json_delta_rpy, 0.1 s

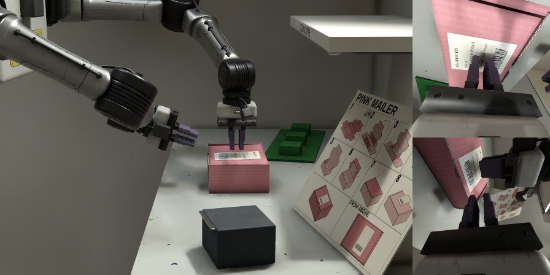R 461 90 124, 93 12 -34, 33 4 94, 12. L 570 127 103, 1 0 -100, -99 -13 -1, 12. Base. Camera 692 -1550 502, -11 97 -22, 99 12 0

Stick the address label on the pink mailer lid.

{"left": {"position": {"x": -10.4, "y": -0.7, "z": -5.0}, "grip": 0.00}}
